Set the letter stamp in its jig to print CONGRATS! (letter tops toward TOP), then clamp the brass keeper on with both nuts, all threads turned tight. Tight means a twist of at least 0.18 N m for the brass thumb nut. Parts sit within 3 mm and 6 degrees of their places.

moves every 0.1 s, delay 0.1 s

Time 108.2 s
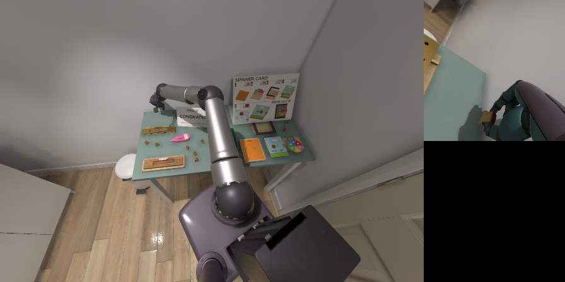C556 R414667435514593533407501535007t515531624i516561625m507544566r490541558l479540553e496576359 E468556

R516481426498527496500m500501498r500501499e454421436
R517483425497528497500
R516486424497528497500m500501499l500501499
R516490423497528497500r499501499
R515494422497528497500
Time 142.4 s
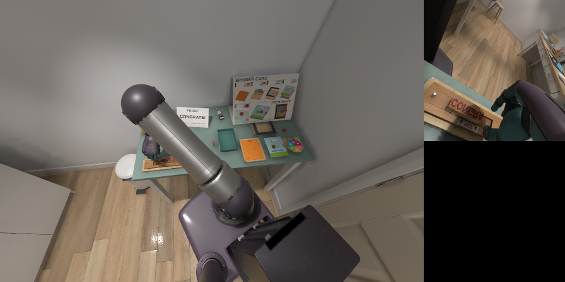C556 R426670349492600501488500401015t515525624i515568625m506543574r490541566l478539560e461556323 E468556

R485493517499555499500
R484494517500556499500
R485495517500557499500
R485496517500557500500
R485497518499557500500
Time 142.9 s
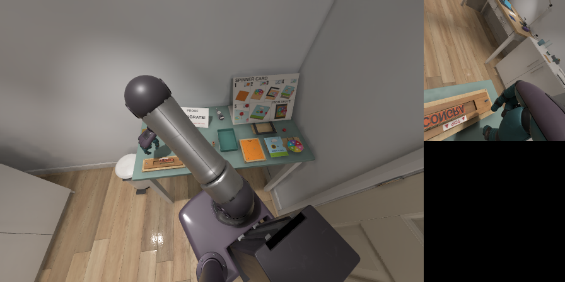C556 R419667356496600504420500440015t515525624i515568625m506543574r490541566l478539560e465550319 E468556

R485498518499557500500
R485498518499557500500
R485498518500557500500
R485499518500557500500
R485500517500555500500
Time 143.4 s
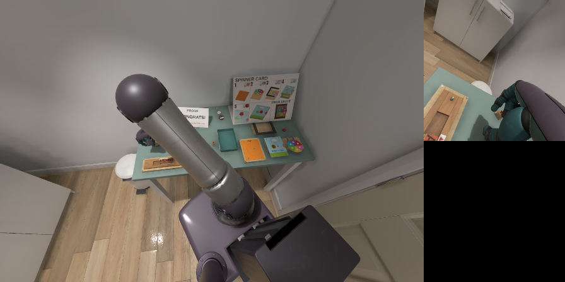C556 R412666364501600504402500521015t515525624i515568625m506543574r490541566l478539560e464546310 E468556

R488501513500547500500
R490500511501537501500e501501503
R492500509501529500500e511500520
R494500509500526500500
R492500510499530500500
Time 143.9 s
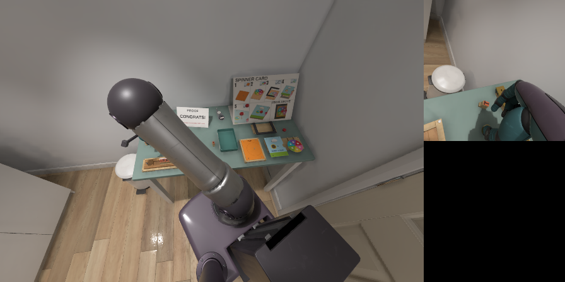C555 R407667370502600502432500574015t515525624i515568625m506543574r490541566l478539560e465546313 E468556

R488501513500540501500
R486503515500550501500
R485504516500555501500
R486506516500555501500
R486508515500552501500e469542509
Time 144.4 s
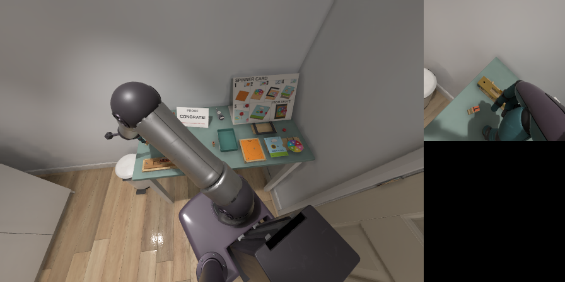C555 R402668376501600500483500599015t515525624i515568625m506543574r490541566l478539560e459552313 E468556

R489513513500545500500
R492518509500534500500
R496520506500522500500
R498519502
R500513501
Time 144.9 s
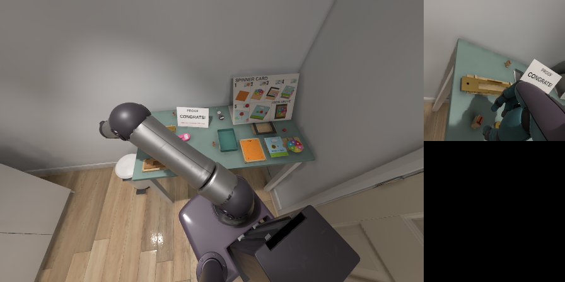C556 R397675381500600499545501589015t515525624i515568625m506543574r490541566l478539560e447570317 E468556

hold
hold
hold
R502504500
R502509501501500500500
R503516501501501500500
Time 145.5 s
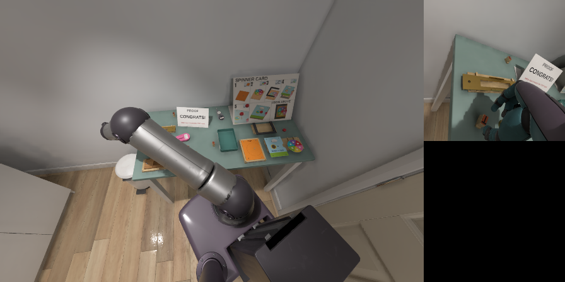C556 R397678381500600499546500589015t515525624i515568625m506543574r490541566l478539560e446572318 E468556

R503520501
R504519501
R503515501
R502509500
hold
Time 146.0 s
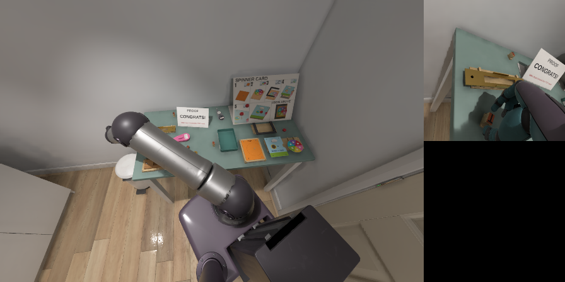C556 R398686382501600500547500588015t515525624i515568625m506543574r490541566l478539560e444578318 E468556

hold
hold
Rt500506500i500496500
hold
Ri500495500
Rt500505500i500495500
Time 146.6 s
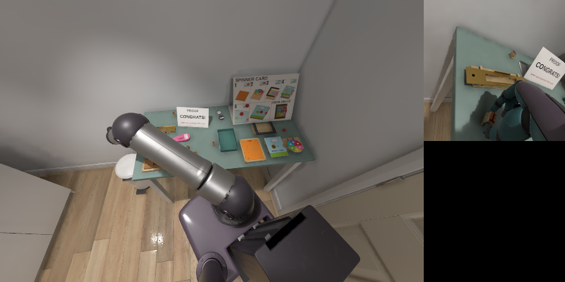C556 R398687382500600500547500588010t515529625i515565625m506543574r490541566l478539560e444578318 E468556

Rt500505500i500495500
Rt500502499i500498499
Rt501506498i501494498m500500498r500500499l501501498
Rt501511496i502489496m500500497r500500497
R501498500l501500497
R501492500t501511497i502489497m500500497r500500497l501500497
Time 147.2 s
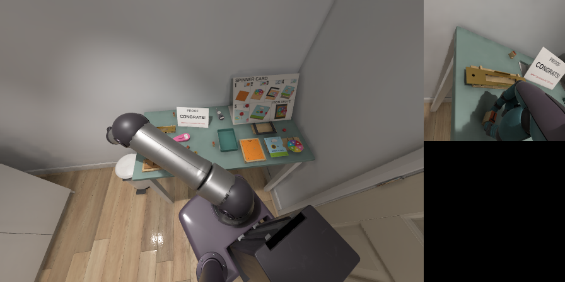C556 R398687382500600500547500588006t515532624i516562625m506543572r490541563l479539558e444578318 E468556

R502483500t501511497m500500497r500500497
R502470499i501489497m500500497l500500498
R502460498500497501500m500500497r500500497l500500498
R504458495500487501500
R507462492499476500500m500500497r500501497l500501498e525456494
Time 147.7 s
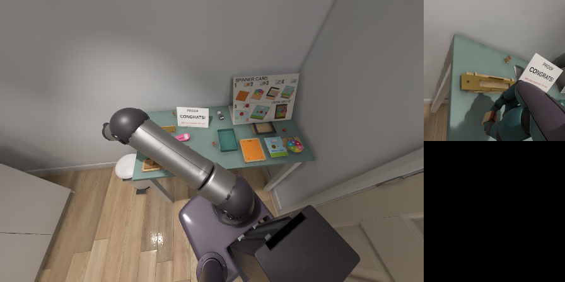C556 R398677381500600500545500589006t515532624i515562625m506544568r490540560l479539554e446572317 E468556

R511472487498462500500e532453495
R513480484498452500500m500500497r500501498l500501498e537454498
R515487481497445500500
R515489479497442500500
R515491479497443499500m500501498r500501499l500501499
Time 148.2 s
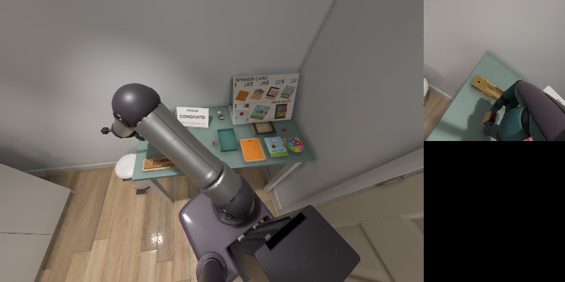C555 R403666375501600497476503597006t515532624i515562625m506544564r490541557l478541552e463550316 E468556

R515493480497444499500
R513494482498449499500
R512495484498453499500
R511495485498456499500
R511495485498455499500e583538577
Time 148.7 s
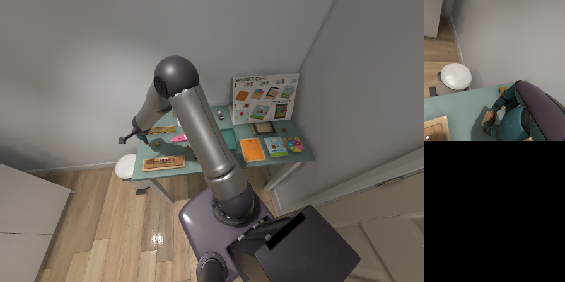C556 R408664367506600497420507559006t515532624i515562625m506545562r490542556l478542551e480545328 E468556

R512494485498453499500e583555575
R512493484499450499500e576569567
R513493483499446499500
R514494481499443498500
R515496480499441498500
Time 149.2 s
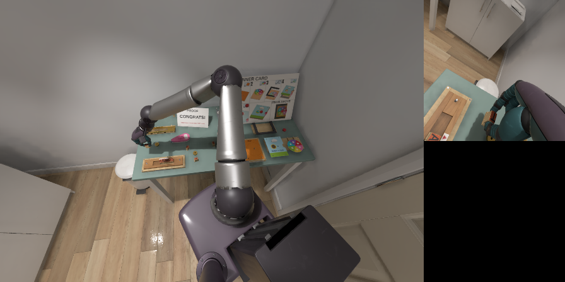C556 R413662359510599504402511482006t515532624i515562625m506545562r490542556l478542551e515572360 E468556

R516497479499441497500
R516499478500441497500e492547515
R516500478500441497500
R516501477501440497500
R516503479501442497500
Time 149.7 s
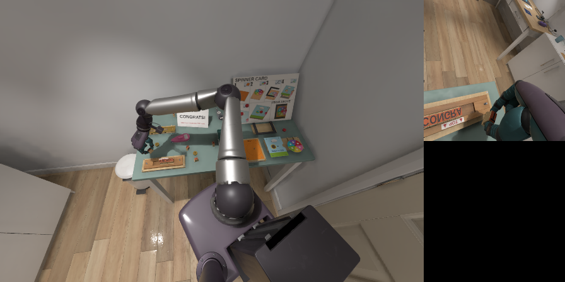C556 R419662351505599514451515414006t515532624i515562625m506545562r490542556l478542551e513590366 E468556

R515506480501446498500e474515501
R512514484501456498500e478517501
R509523488500469498500e482518501
R506530493500482499500e487517501
R504535496500492499500e490518501
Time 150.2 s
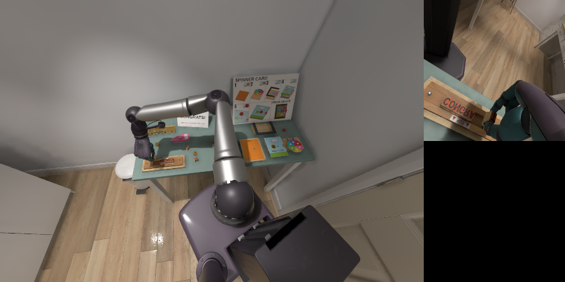C556 R423669344498599517509517402006t515532624i515562625m506545562r490542556l478542551e504596366 E468556

R502533499e494517501
R501526499e496514501
R501516500e499510501
hold
hold
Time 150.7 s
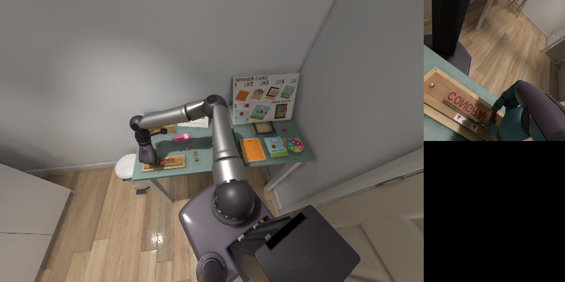C556 R423679344498599517512517402006t515532624i515562625m506545562r490542556l478542551e503602367 E468556

R501500499
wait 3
R503501501499499500500
R504502503498499500500
R504503503
R502504501
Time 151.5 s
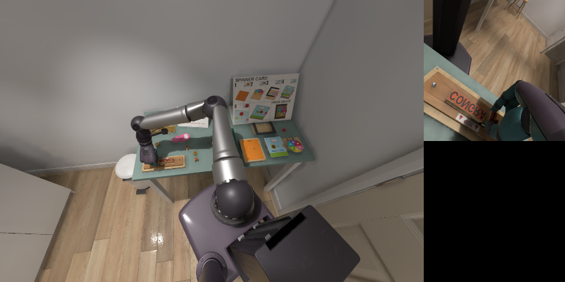C556 R424680345498599515512516402006t515532624i515562625m506545562r490542556l478542551e503603367 E468556

R501503498
R501502497499500500500
R501501498495500500500
R501502501491500499500
R501504504487500499500
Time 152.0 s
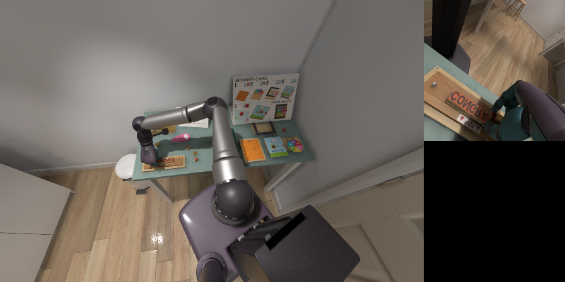C556 R424681344498599512512513402006t515532624i515562625m506545562r490542556l478542551e503604367 E468556

R502505505486500498500
R502504504490500499500
hold
hold
R501500500
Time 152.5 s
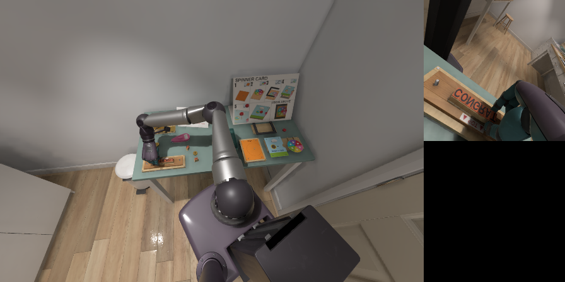C556 R424683345499600498513498401006t515532624i515562625m506545562r490542556l478542551e503610367 E468556

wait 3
Rt501509498i502492498
Rt500503499i500497499
Rt500499500i500501500
Rt500497500i499503500
Rt500495500i500505500
Rt500494500i500505500m500499505r500499502l501498502
Rt500496500i500503500m500499504r500498506l501498505
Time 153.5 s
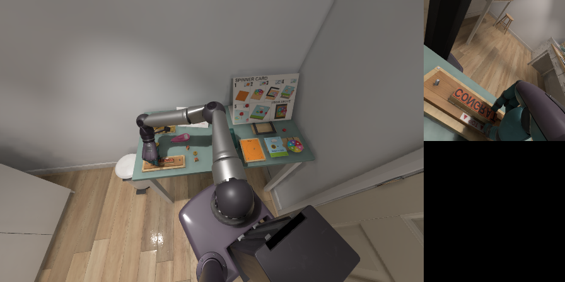C556 R424683346499600498512498401014t515527624i515567625m506544563r490542557l478541551e502610367 E468556

Rm500499509r500500505l500499504
Rm500500507r500499503l500499503
Rr500500502l500500502
hold
Rm500500502r500500502l500500502
R501498500r500500502
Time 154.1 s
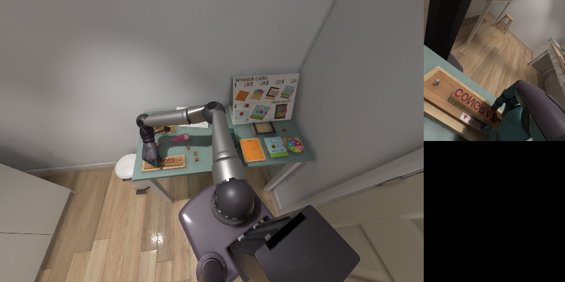C556 R424683346499600498512498401016t515525624i515569626m506543573r490541563l478540557e502610367 E468556

R501492500r500500502l500500502
R501485500r500500502
R504474500500503500500l501500501
R508466502500508500500e517485502
R518465507500518500500
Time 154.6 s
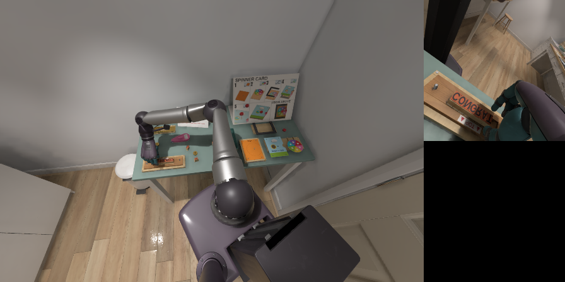C556 R425677346499600498511498401016t515525624i515569626m506543574r490541566l479539559e503608367 E468556

R528469512500530500500
R539477516500542500500
R546482519500550500500e590480489
R550487520500554500500e593480480
R550490521500556500500
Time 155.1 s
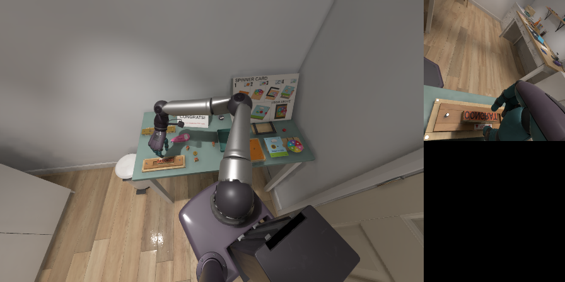C556 R438666352499600499459499409016t515525624i515569626m506543574r490541566l479539559e528599366 E468556

R550492521500556500500
R550495521500556500500
R550496520500556500500
R549498520500556500500e546449447
R549500520500556500500e528440447
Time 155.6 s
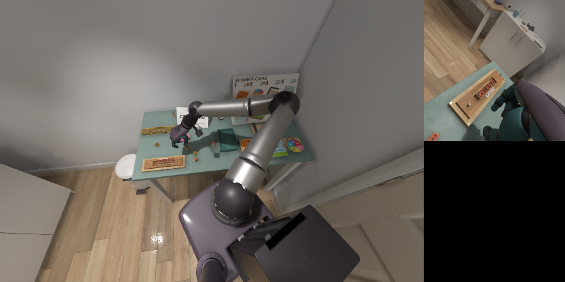C556 R462664362499600500403499477016t515525624i515569626m506543574r490541566l479539559e566580346 E468556

R549502520500556500500e504428449
R549504520500555500500e473415454
R548506519500555500500
R547508520500555500500
R546508521500554500500e405437483
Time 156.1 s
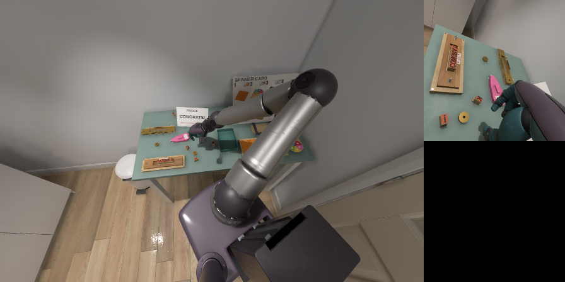C556 R482666371500600499417500556016t515525624i515569626m506543574r490541566l479539559e553546328 E468556

R545509522501552500500e412461494
R544512522501549499500e426481503
R536517518501540498500e444497514
R526522512501529498500e461508521
R515523506500516498500e476513523
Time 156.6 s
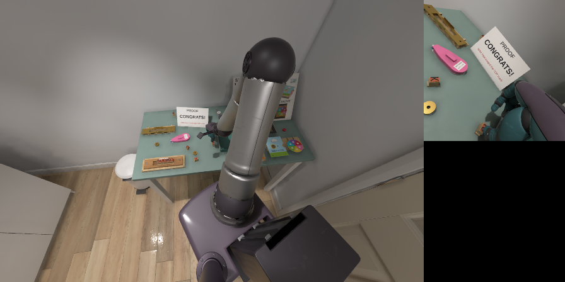C556 R499672379499600500470500595016t515525624i515569626m506543574r490541566l479539559e526537330 E468556

R507520501
R501513499500502499500
hold
hold
R500500499
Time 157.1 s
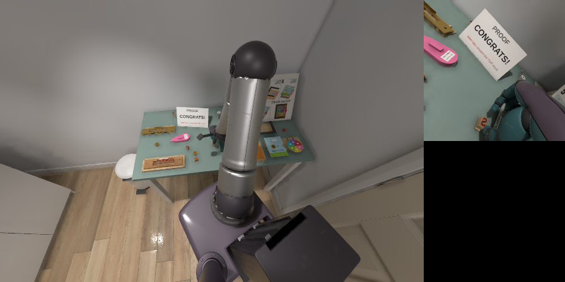C556 R501678380500600500476500597016t515525624i515569626m506543574r490541566l479539559e522541335 E468556

hold
hold
hold
R500500499
hold
R499500499
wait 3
R502503499
R504508499
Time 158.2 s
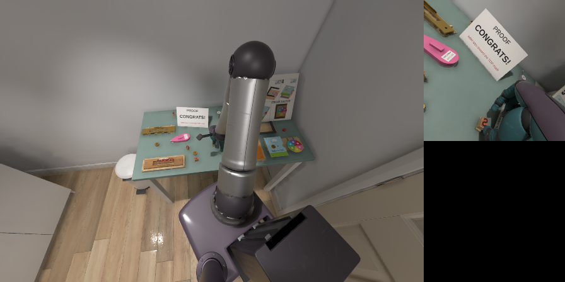C556 R501678380500600500476500597016t515525624i515569626m506543574r490541566l479539559e522541335 E468556

R504515499
R504520499
R502520499
R501517499
hold
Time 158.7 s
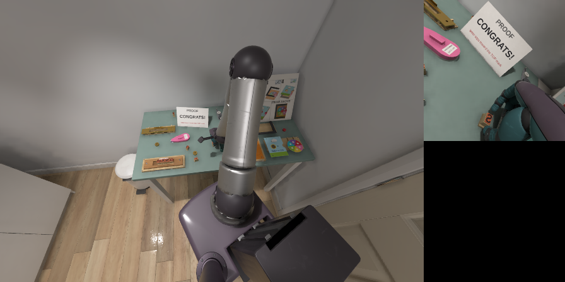C556 R502685379500600500476500597016t515525624i515569626m506543574r490541566l479539559e523547342 E468556

R500504499
hold
hold
Rt500505500i500495500
hold
Rt500505500i500494500
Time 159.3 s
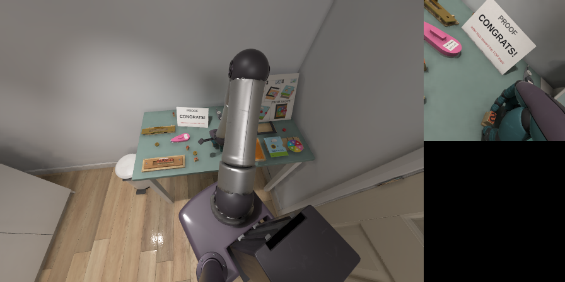C556 R502687380500600500476500597013t515527624i515566626m506543574r490541566l479539559e523548343 E468556

Rt500504500i500494500
Rt500504500i500494500
Rt500501499i500497499
Rt501505498i501494497m500500499r500500499l500500499
Rt502510497i502490496m500500497r500500497l500500497
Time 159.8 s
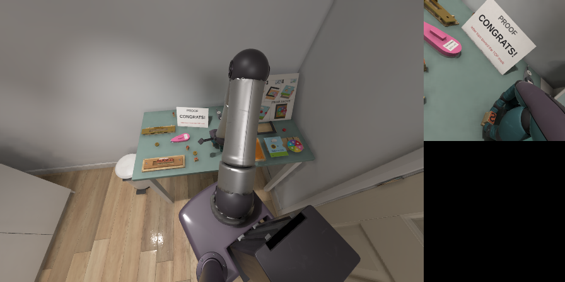C556 R502687380500600500476500597008t515529625i515562626m506543574r490541566l479539559e523548343 E468556

R501496499t502512497i502490497
R501490499t501512497m500500497r500500497
R500479499m500500497r500500497l501501498
R499467499m500500497l501501498
R492458496500501500500m500500497r500500497l501501498
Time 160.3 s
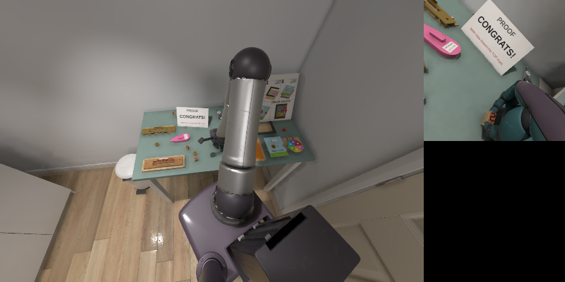C556 R502683379500600500476500597006t515531624i516561625m507544570r491541561l479540556e523543338 E468556

R481456491499501500500i501489497m500500497l500500498
R467461486498502500500m500500497r499500497l500500498
R455469482497502499500
R449476479497502499500m500500497r500501498l500501498
R451482480497502499500
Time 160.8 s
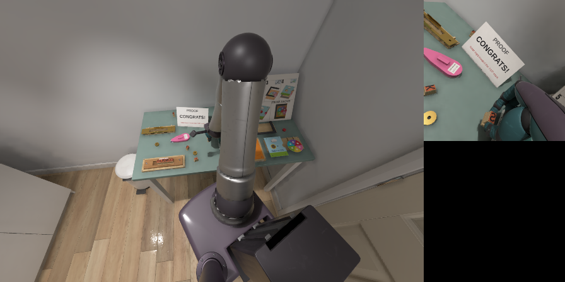C556 R490666375501600498478502598006t515531624i515561626m507544566r490540558l479540553e508531319 E468556

R456486482497502500500
R461489484497502500500m500501499r499501499l500501499
R462491484
R463493484498501499500
R464494484498501499500
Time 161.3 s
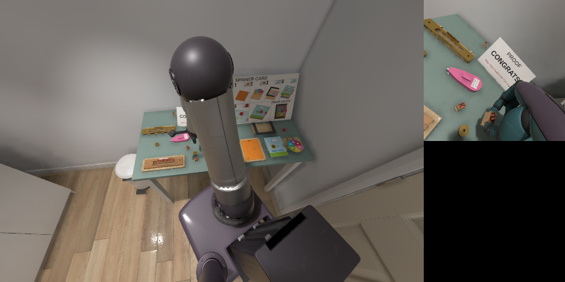C556 R474661368501600494481506598007t515531624i515561626m507544563r490542556l478542551e494529308 E468556

R464495485497501499500
R463495485498501500500
R458496483498501500500
R451497480498502500500e450525444
R444499477497502499500e450532441
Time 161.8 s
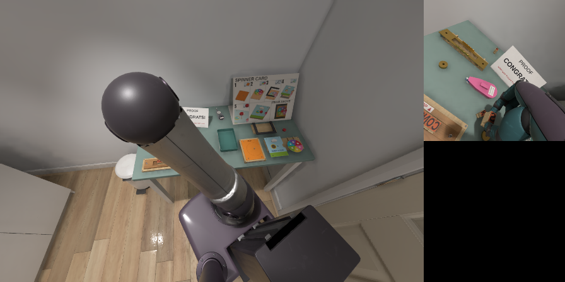C556 R456659361502599490483510598007t515531624i515561626m507545563r490542556l478542551e469536285 E468556

R437502474496503499500e453539441
R434506473496503499500e458544445
R436511473496503500500e464544455
R446518477497502500500e471540469
R462526484e476533486
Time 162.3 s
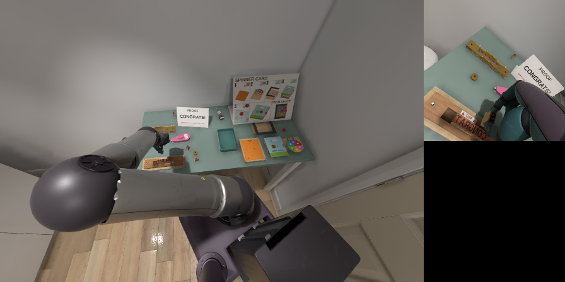C555 R429662350502599485487515598007t515531624i515561626m507545563r490542556l478542551e451553264 E468556

R478532491e480526499
R490535496499500501500e483520508
R497533498e486516512
R501526499e489512511
R501517499e493508508
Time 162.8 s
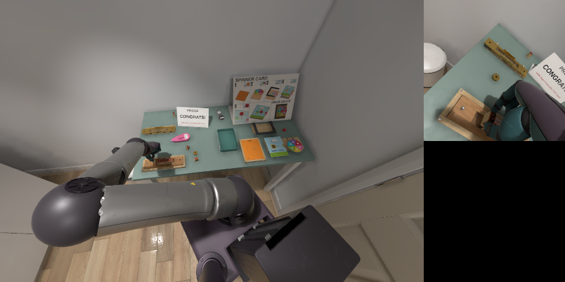C555 R420676347502598483488517598007t515531624i515561626m507545563r490542556l478542551e444562265 E468556

R502508500500500500500e497504504
Re499502502
hold
R501499500
hold
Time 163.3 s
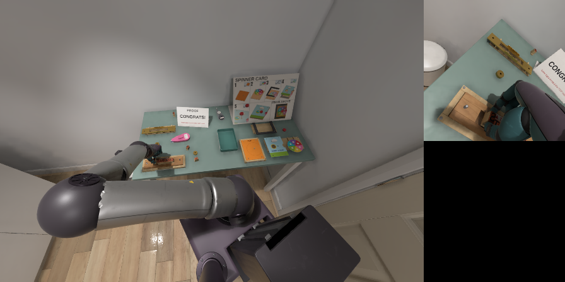C555 R420679347502598483488517598007t515531624i515561626m507545563r490542556l478542551e443563267 E468556

hold
hold
R502499500
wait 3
R503501500501501500500
R505503499502502500500
R505504499
R503504500
R501503501
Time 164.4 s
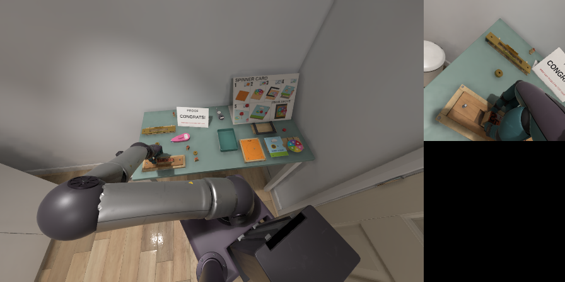C555 R421680347502599484490516598007t515531624i515561626m507545563r490542556l478542551e443564266 E468556

R501502502
R501502500505500501500
R502502498509500501500
R503503495513500502500
R504504494514500502500
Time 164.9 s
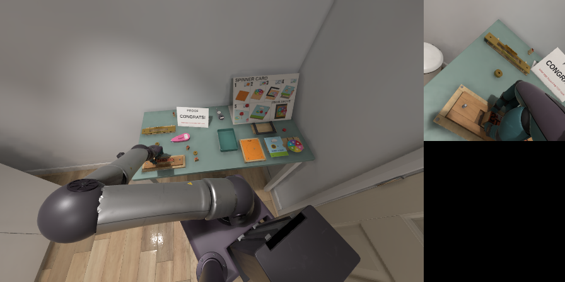C555 R421681347501599489490512599007t515531624i515561626m507545563r490542556l478542551e442566264 E468556

hold
R503502497
R502501499502500500500
hold
hold
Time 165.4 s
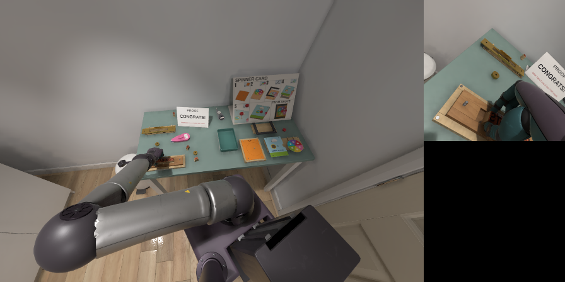C555 R422683346500600501489499599007t515531624i515561626m507545563r490542556l478542551e442572255 E468556

hold
Rt501508498i501492497r500501500
Rt500503499i500497499
Rt500499500i500501500r500499500
Rt500497500i500503500r500499500
Rt500495500i500505500
R501499500t500494500i500507500m500500502r500500503l500498504
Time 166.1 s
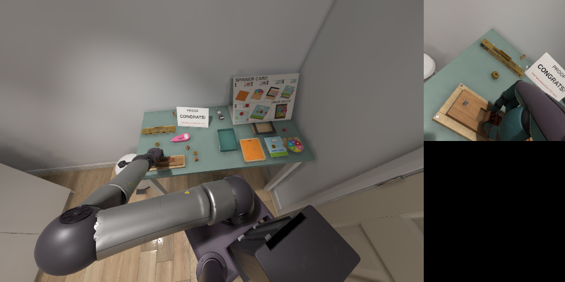C555 R422683346500600502489498599011t515528624i515564625m507545563r490541556l478542551e442572255 E468556

Rt500497500i499505500m500499507r500499503l500499503
Ri500502500m499500507r500499507l501498506
Rt500501500m499500506l500500503
Ri500499500m500500502l500500503
Rm500500502r500500502l500500502
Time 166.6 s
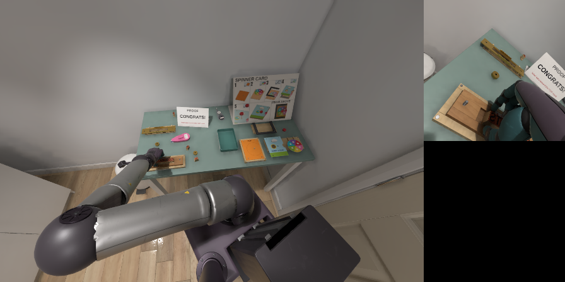C555 R422683346500600502489498599016t515525624i515569626m506544571r490540564l478540557e442572255 E468556

Rm500500502r500500502
R501498500r500500502
R501492500m500500502l501500501
R502484500500501500500m500500502
R507472500500504500500l500499501
R516464501500510500500l500499501
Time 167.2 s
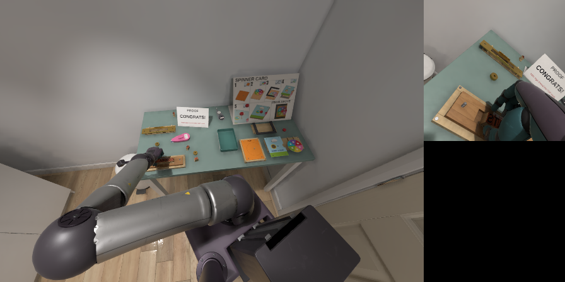C555 R422678346500600502491498600016t515525624i515569626m506544574r490540566l479540559e443570252 E468556

R533464503499521500500
R551469505499533500500
R567479508499545500500
R577487509500553500500e488543487
R583496510500557500500e480544506
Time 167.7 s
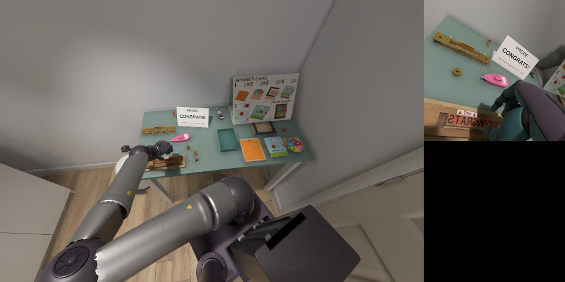C555 R440667348500600500531500595016t515525624i515569626m506544574r490540566l478539560e445576242 E468556

R584503510500557500500e476538523
R578512509499553500500e473534537
R568520508499546500500e475528544
R549528506499533500500e480525540
R531533503500520500500e487523531
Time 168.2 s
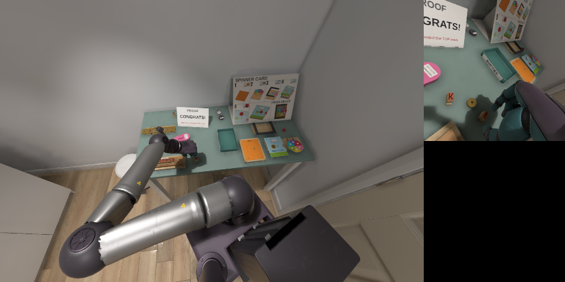C555 R474672352500600500590500543016t515525624i515569626m506544574r490540566l478539560e434593254 E468556

R515535501500509500500e491523517
R507535500e494521510
R503529500
R502521500
R501511500500500500500
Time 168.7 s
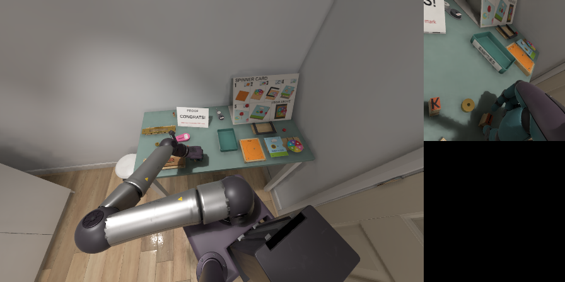C555 R477685352500600500594500535016t515525624i515569626m506544574r490540566l478539560e432601260 E468556

hold
hold
hold
Rt500504500i500494500
hold
Rt500504500i500494500
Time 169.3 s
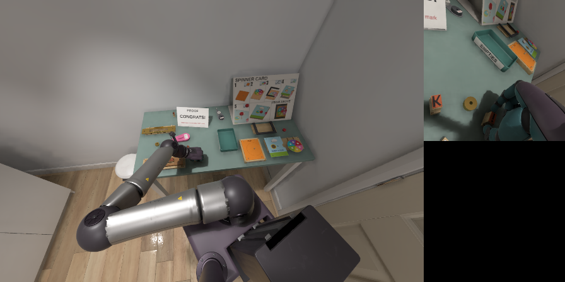C555 R477687352500600500594500535011t515528624i515565626m506544574r490540566l478539560e431602260 E468556

Rt500504500i501494500
Ri501494500
Rt500501500i500497499
Rt501505498i501494497m500500499r500500499l500500499
Rt501510497i501490496m500500497r500500497l501500497
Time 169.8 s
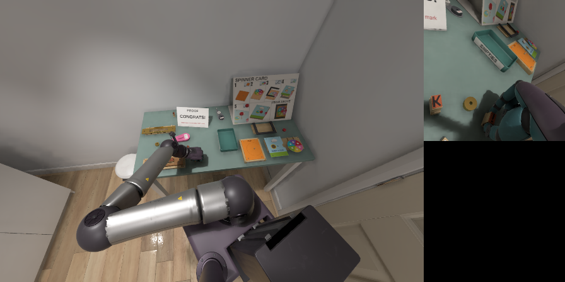C555 R477687352500600500594500535008t515529624i516561626m506544574r490540566l478539560e431602260 E468556

R501499500t501512497i502489497
R501493500m500500497r500500497l501501497
R501485500t501511497m500500497r500500497l501501497
R500472499m500500497
R498462499500498500500m500500497r500500497l500500498
